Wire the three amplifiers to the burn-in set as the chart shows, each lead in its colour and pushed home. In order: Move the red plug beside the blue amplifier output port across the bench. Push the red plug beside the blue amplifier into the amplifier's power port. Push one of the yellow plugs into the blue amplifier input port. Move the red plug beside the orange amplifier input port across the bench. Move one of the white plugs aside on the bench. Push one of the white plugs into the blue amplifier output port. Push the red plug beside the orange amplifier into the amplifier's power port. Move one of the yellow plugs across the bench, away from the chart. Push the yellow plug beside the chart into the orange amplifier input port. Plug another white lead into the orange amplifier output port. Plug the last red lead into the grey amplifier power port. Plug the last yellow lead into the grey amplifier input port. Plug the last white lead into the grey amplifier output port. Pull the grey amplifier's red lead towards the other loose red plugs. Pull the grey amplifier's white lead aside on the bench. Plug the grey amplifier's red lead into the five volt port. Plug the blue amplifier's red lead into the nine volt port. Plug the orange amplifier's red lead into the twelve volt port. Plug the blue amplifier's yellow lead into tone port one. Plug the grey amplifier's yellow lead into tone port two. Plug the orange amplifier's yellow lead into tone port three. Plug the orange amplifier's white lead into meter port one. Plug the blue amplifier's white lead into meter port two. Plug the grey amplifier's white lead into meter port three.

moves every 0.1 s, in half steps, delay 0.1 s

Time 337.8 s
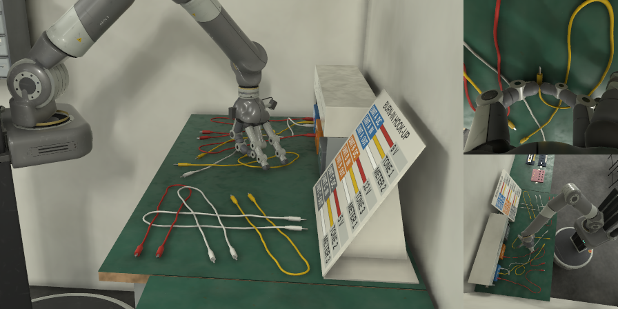C521 R514640619501600498555498417002t500484658i530626656m500509660r470621660e450507578

Rt500497500m500503500r500499501
Rt500496500m500505500r500498502
Rt500494500m500508500r500501499
Rt500497500i500499501m500506500r500503497
Rt500499500r500504496
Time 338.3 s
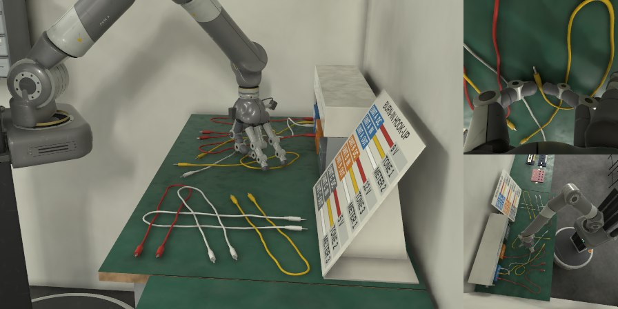C521 R514640619501600498555498417011t500480658i530626656m500514660r470620661e450507578

Rt500501500
Rr500502498
R506498505
R516496512r500501499
R525486516
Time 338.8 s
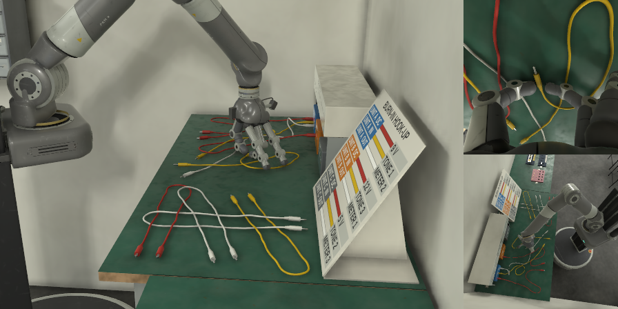C521 R514640620501600498555498417015t500479658i530625657m500518660r470624657e451507578

R530470520500498500500
R525466516499486502500
R511476508496466502500
R500486500495450504500
R495490496493442502500
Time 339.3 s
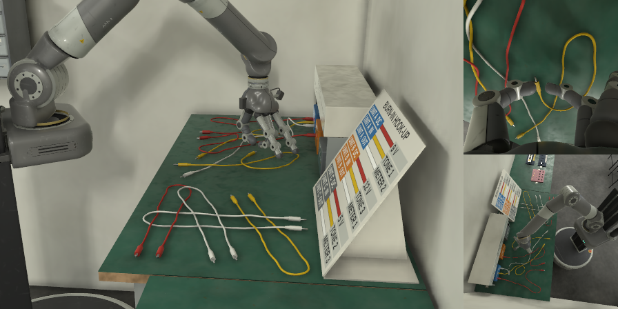C521 R520634624500600497566498425015t500480658i530625657m500518660r470624657e452509580

R494494495493438502500e502502491
R494496495492438504500e502502491
R494496495492440501500e500500497
R492496497492440501500
R492496497491440498500
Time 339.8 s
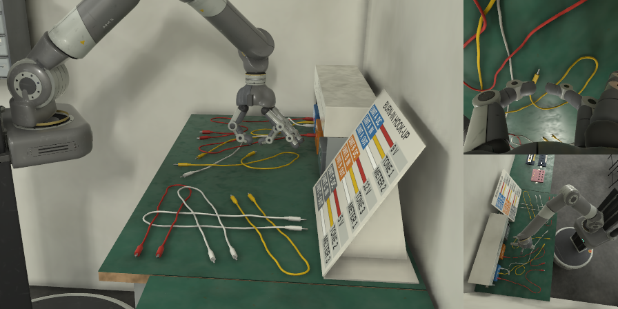C521 R519632622502600490597496474015t500480658i530625657m500518660r470624657e452509579

R495498496491440498500
R492498497491438498500
R493498500492438497500
R494498498494440495500e488490486
R495498496494440495500
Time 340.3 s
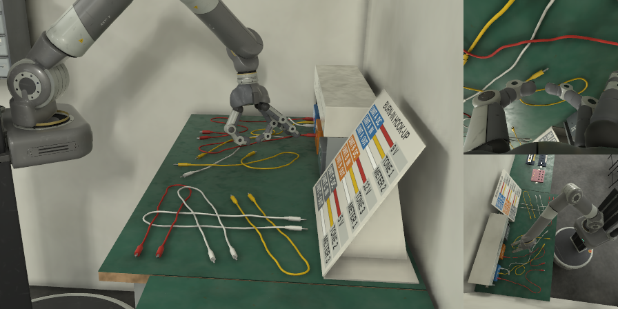C521 R517631622511598486594494534015t500480658i530625657m500518660r470624657e449506578

R494500498494440495500
R493502500494440495500
R494500498495440494500
R494500495496440492500
R494502495498440493500e485490466
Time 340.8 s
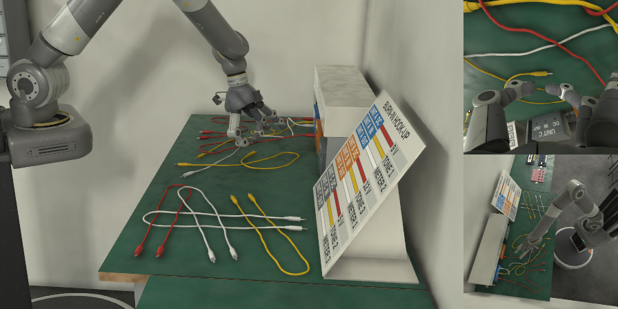C521 R516631621523597491558494582015t500480658i530625657m500518660r470624657e444502574

R495502496498440493500e489494462
R496502495499440492500
R495502496500440493500
R494502495500440493500
R496504495503440492500
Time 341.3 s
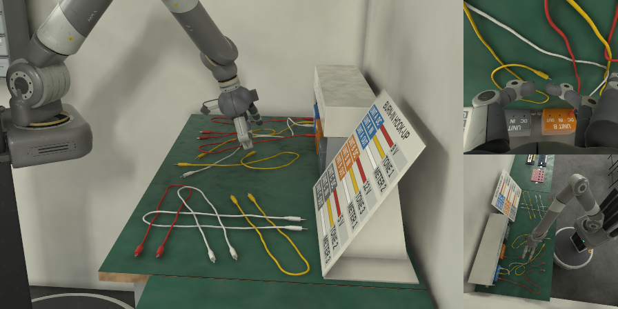C521 R514631620532595505501494600015t500480658i530625657m500518660r470624657e441500564

R496502495503446492500e501522433
R498502496502454494500
R498504496502464497500
R498504499504472498500
R500502500504480498500
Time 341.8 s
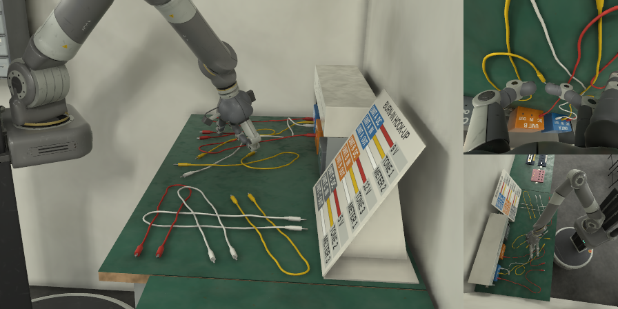C521 R513632620531592523454494588015t500480658i530625657m500518660r470624657e440505548

R500500500501490498500
R500500500500496500500
hold
hold
hold
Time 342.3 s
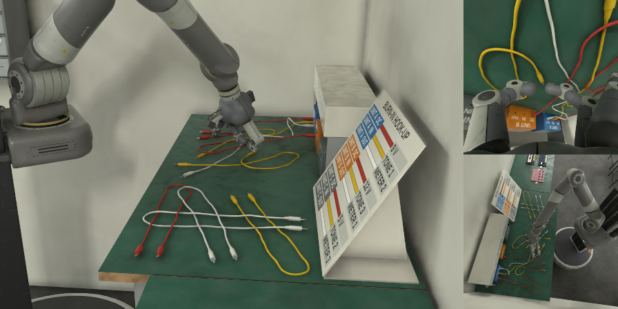C521 R513632620529592527445493583015t500480658i530625657m500518660r470624657e441508543

hold
R500498500501492498500
R501498498504484498500
R502498497504476498500
R503498500505468496500
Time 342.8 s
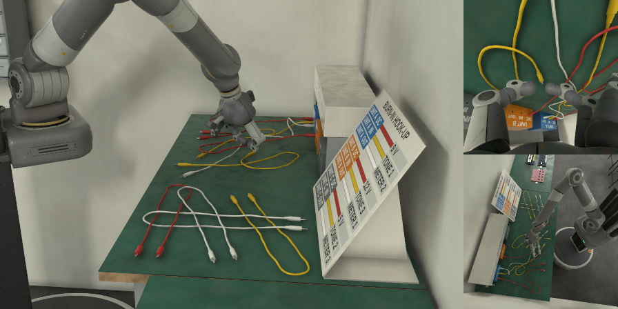C521 R513632620527591531438492578015t500480658i530625657m500518660r470624657e441510540

R503500502508470496500
R503502500507474498500
R503502500504484498500
R502502501501492498500
hold
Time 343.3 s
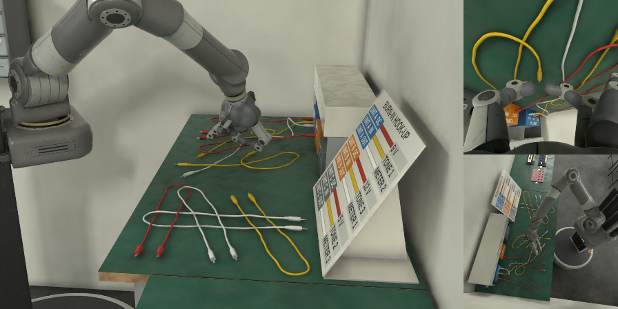C521 R514632620522589540422491561015t500480658i530625657m500518660r470624657e442522527

hold
hold
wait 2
R500508500
R500514500
R500522500
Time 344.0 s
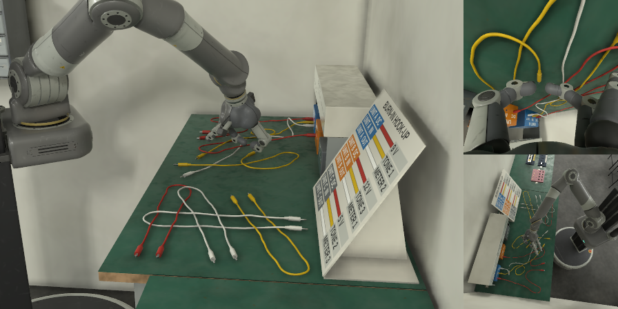C521 R514633620522589540421492561015t500480658i530625657m500518660r470624657e443522527

R497526500
R499522502
R500518500
R500512500
R500508500
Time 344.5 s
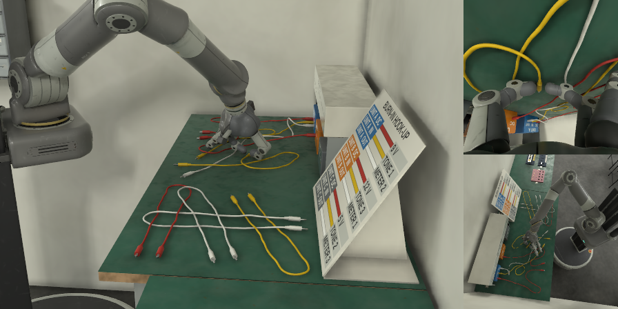C521 R514639620522589541421491561015t500480658i530625657m500518660r470624657e445524528

hold
hold
hold
Rt500504501m500495500
hold
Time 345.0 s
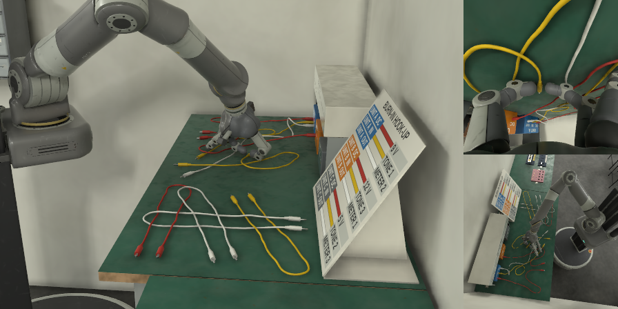C521 R514640620522589540421492561015t500480657i530625657m500518660r470624657e446524528

Rt500504500m500495500
Rt500504500m500495500
Rt500504500m500495500
Rm500495500
Rt500499500m500499500
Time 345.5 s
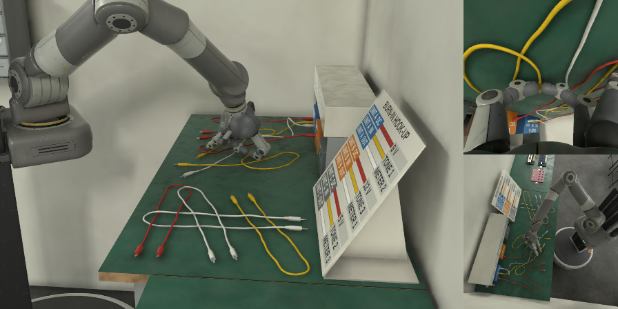C521 R514640620522589540421492561003t500485658i530625657m500511661r470624657e446524528

Rt500502498i500498501m500494496r500498502
R498502499t500503498i500497503r500496504
R497498498t500504498i500495504r500495504
R496492495i500493505m500493496r500493505
R493484492t500505498i500497503m500492496r500494505
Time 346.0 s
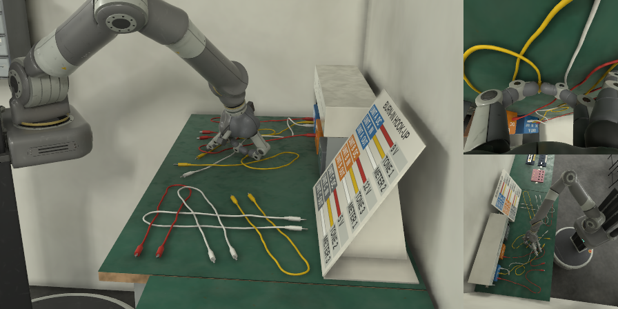C521 R513639620522589540421492561003t500484658i530620661m500510660r470620661e445524528

R493482490i500501500r500495504
R493480490t500506497i500503498m500491495r500495504
R495482494i500499501m500490495r500493505
R495486496t500507496i500495504m500489494r500492505
R498490499r500492505
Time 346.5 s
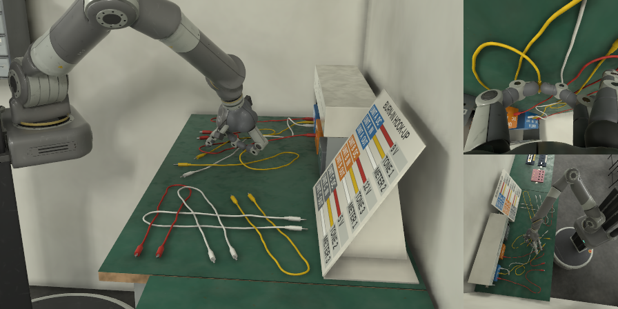C521 R512634617522589540421492561002t500484658i530617664m500510660r470611668e441522526

Rt500508496i500495503m500488493r500493504
Rt500509495i500496502m500487492r500492504
R500500500i500497502r500493504
Ri500492505r500493503
hold
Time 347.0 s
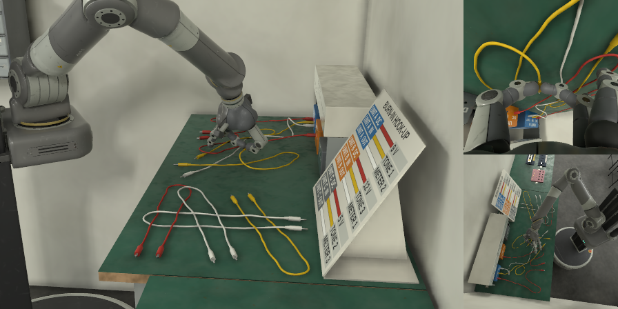C521 R512633617522589540421492561002t500484658i530609669m500510660r470599674e441521525

hold
R505498506502506501500
R510496513502516501500i500498501r500499501
R517494520500524503500i500498501m500485491e510476540
R524490528502532504500t500511493i500498501m500483489e513468555
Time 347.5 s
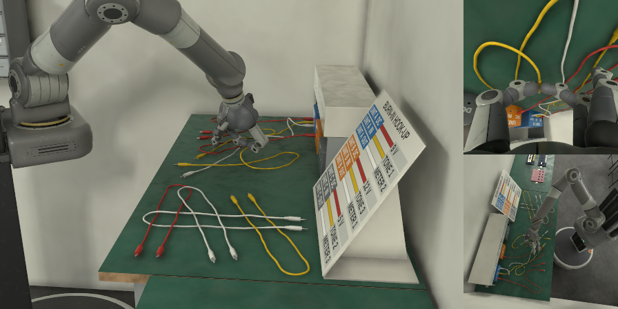C521 R513633619524589539427490567002t500484658i530602674m500510660r470595676e441520528

R532490534502542504500t500513492i500498501m500481487e515456579
R538488543502550504500m500480487r500501500e515450599
R541486548504556505500i500499500m500479486r500502499
R544484551505560504500t500514491i500500499r500503498
R546482552506562502500m500478485r500503498
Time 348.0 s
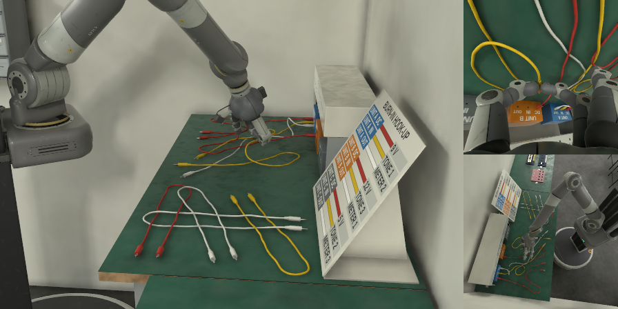C521 R524630630535589528465484592002t500484658i530599675m500510660r470596676e446509550

R549482552506560502500t500515491i500500499m500477485
R559488542504552501500t500515490i500499500m500477484
R571496529503540500500e532526554
R573508513501522498500t500516489i500499501m500475482r500499501
R570518497
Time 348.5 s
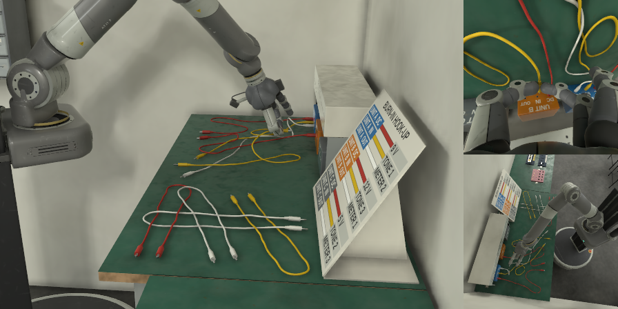C521 R540627641543589514511479597002t500485659i530599674m500510661r470599674e451508575

R555524494t500517488i500498501m500474481r500498501
R538528493
R521522496i500497501r500498501
R508512499t500515490i500497502m500477484r500497501
Rt500513492i500497502m500481487r500496501
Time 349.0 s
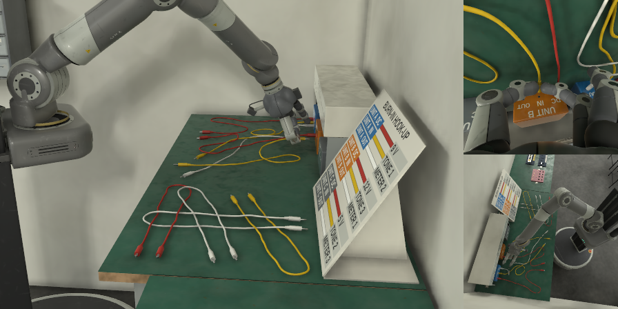C521 R552634640544589513512480597002t500485659i530596675m500510661r470596676e459518576

R501500498t500509494i500496502m500486491r500496502
Ri500498501m500487492r500499501
hold
Ri500501499r500501499
hold
